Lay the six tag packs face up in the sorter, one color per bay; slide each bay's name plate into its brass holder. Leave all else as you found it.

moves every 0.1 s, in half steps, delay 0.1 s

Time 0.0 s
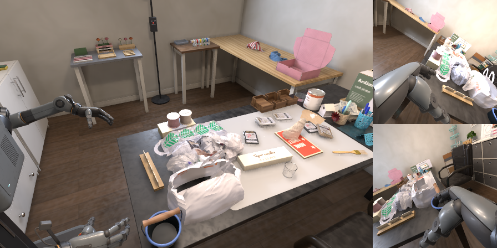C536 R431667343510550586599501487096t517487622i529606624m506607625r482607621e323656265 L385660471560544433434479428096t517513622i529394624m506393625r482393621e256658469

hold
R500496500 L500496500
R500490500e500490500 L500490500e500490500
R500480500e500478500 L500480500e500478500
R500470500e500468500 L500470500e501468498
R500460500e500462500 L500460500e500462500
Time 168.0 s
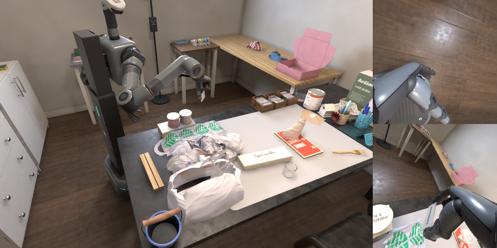C536 R525641517515599496549496587043t517506623i527586625m506544570r487541563e427629474 L390769657590541485535411472096t517513622i529394623m506393625r482393621e316658615

R500500500 B573500499
B571500499
B570500499
B568500500
B565500500
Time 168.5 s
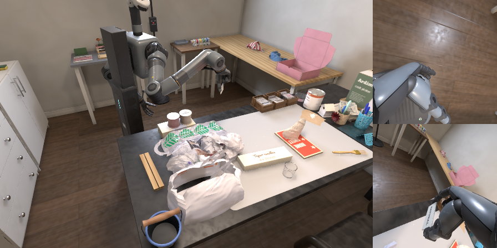C536 R556642541515599496549496587043t517506623i527586625m506544570r487541563e457629498 L422769680590541485535411472096t517513622i529394623m506393625r482393621e347658638

B560500500
Rt501504501 B556500499
B551500499
B545500500
B538500500
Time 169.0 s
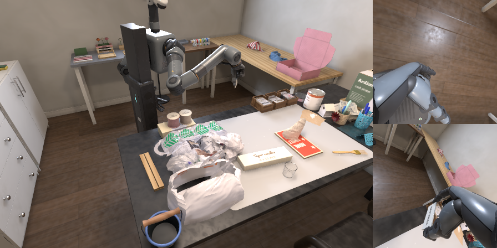C536 R580642559515599495550496587043t517506624i527586625m506544570r487541563e483629517 L446769699590541484535411472096t517513622i529394623m506393625r482393621e373658658

B532500500
B525500500
B517500500
B510500500
hold
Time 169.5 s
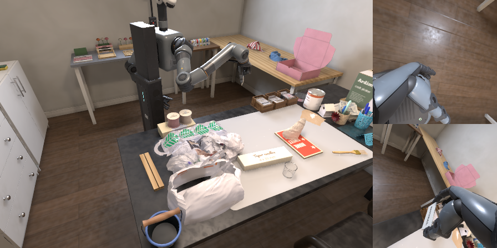C536 R592642568515599495550496587043t517506624i527586625m506544570r487541563e496629527 L458769707590541484536411472096t517513622i529394623m506393625r482393621e386658667

hold
hold
hold
hold
R517514515503510501500
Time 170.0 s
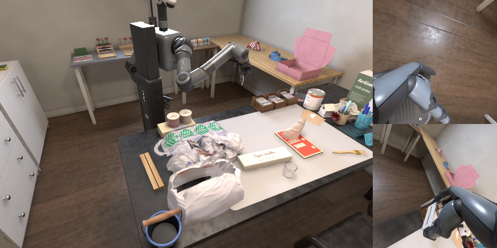C536 R592641568515599496550496587043t517506624i527586625m506544570r487541563e496629527 L458769707590541485535411472096t517513622i529394623m506393625r482393621e387658668

R533532530504520500500
R552552546506532500500
R566566560506542500500
R571570567502546493500
R569570568495546487500
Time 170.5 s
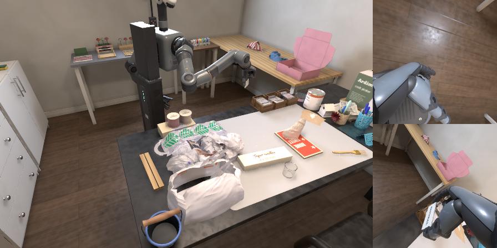C536 R604654579513599496571493570043t517506624i527586625m506544570r487541563e502630528 L458769707590541485535411472096t517513622i529394623m506393625r482393621e387658668

R565566567484544480500
R562564566475544473500e570546542
R562566566468542467500e574560559
R561566562466540466500
R550562547471532470500
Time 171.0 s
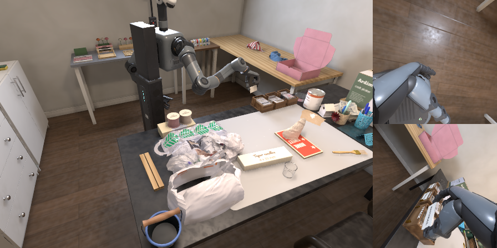C536 R622672595526592469591487539043t517506624i527586625m506544570r487541563e520640537 L458769707590541485535411472096t517513622i529394623m506393625r482393621e386658668

R536560527481522477500
R518550508489512487500
R507534497
R502516495
R501506497
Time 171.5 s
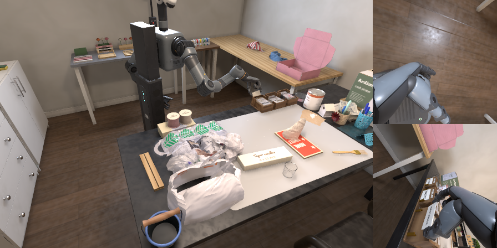C536 R629684599531583454594479527043t517506624i527586625m506544570r487541563e528649549 L458769707590541485535411472096t517513622i529394623m506393625r482393621e386658668

hold
hold
R498508494501502502500
R498516488501504502500
R499512487
R500506489
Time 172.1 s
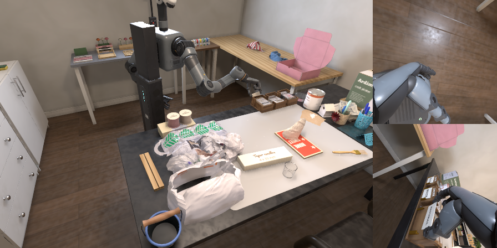C536 R629686598530583454595480526043t517506624i527586625m506544570r487541563e528650549 L458769707590541485535411472096t517513622i529394623m506393625r482393621e387658668

R502502493
hold
hold
hold
R500502500498500501500
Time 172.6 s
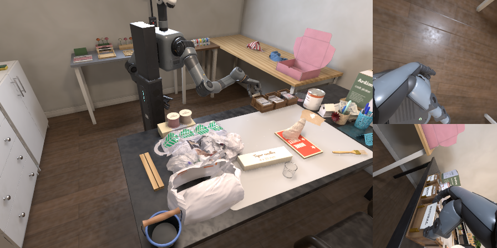C536 R629687596530583454595480525043t517506624i527586625m506544570r487541563e527650549 L458769707590541485535411472096t517513622i529394623m506393625r482393621e387658668

R499506498
R499508498
R497506499
R495504498
R494502496501500502500
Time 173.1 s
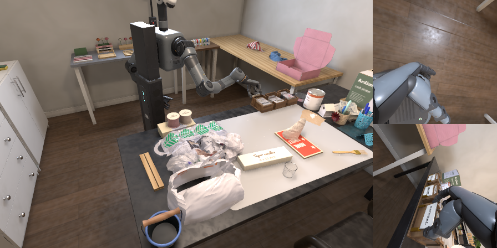C536 R629688596530583453595481525043t517506624i527586625m506544570r487541563e527650549 L458769707590541485535411472096t517513622i529394623m506393625r482393621e387658668

R497502497498500507500
R502502499495500510500
R505504502492500514500
R507506502493500516500e528492511
R507506502496502512500t499502500
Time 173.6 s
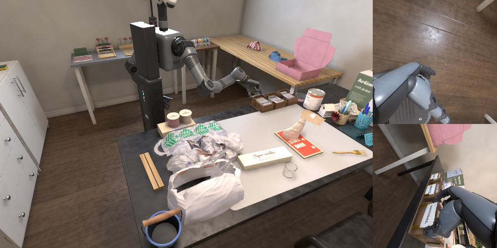C536 R629689596524583451596488526042t517507624i527588624m506544570r487541563e529649550 L458769708590541485535411472096t517513622i529394623m506393625r482393621e387658668

R505504502498502507500
R503502501
hold
hold
R500500500t501502500i500497501
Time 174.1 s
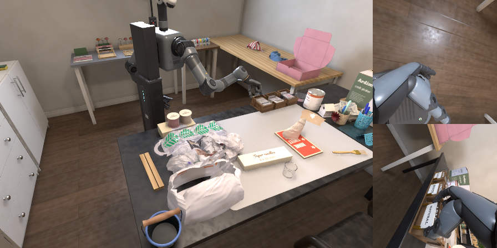C536 R630690596519584449596494526042t516507624i527587625m506544570r487541563e532649551 L458769707590541485535411472096t517513622i529394623m506393625r482393621e387658668

Rt500501500i500499500
Rt500499500i500501500
Rt500499500i500501499
Rt500498500i500502500
Rt500497500i500503500
Rt500495500i501507500m500500501r500500501
Rm500500503r500499502
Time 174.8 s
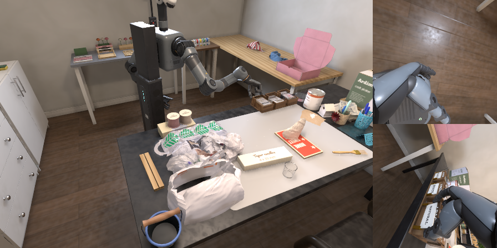C536 R630690596519584449596494526046t516504624i527589625m506544570r487541563e532649551 L458769707590541485535411472096t517513622i529394623m506393625r482393621e387658668

Ri500504500m500500504r500499503
Rt501498500i500500501r500499503
Rm500500502
hold
Ri500499500m500500501
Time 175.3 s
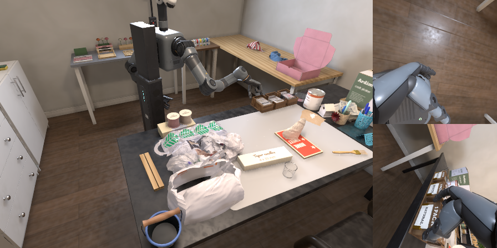C536 R630690596519584449596494526053t517500624i528594625m506544574r487540566e532649551 L458769707590541485535411472096t517513622i529394623m506393625r482393621e387658668

R499492503499500503500
R498480505
R494470502499502503500
R486468497498504505500
R470478488498504507500
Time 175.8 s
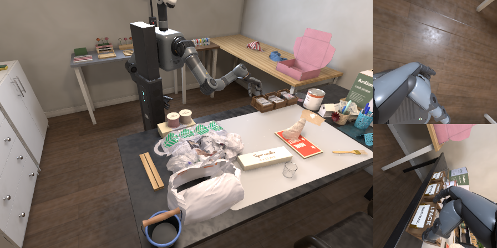C536 R628686596517584448597496525053t517500624i528594625m506544575r487540566e533648551 L458769708590541485535411472096t517513622i529394623m506393625r482393621e387658668

R455490483498504507500
R461502483498504507500
R474512489
R488518496499502503500
R495520498
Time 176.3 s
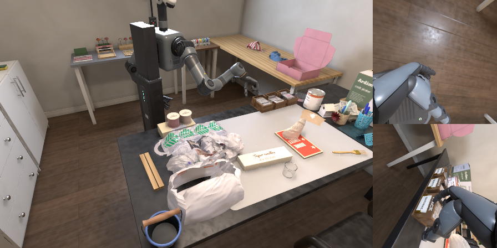C536 R620685593511584447597502522053t517500624i528594625m506544575r487540566e529647548 L458769707590541485535411472096t517513622i529394623m506393625r482393621e387658668

R499518498e499498498
R500516500
hold
R499500503
R497478508
